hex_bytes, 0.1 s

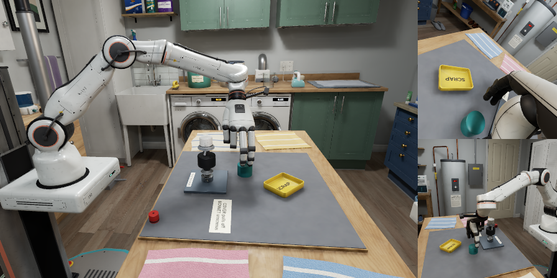R 117 377 837, -1 100 1, -2 1 -100, 90, tips 21 10 177, 34 122 179, 9 122 178, -14 58 87, -31 56 81. Camera 1331, -1 35 94, 100 3 0

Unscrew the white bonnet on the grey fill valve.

7DC80F6F48018008C64BA800800800800800800800800800800800800800800800
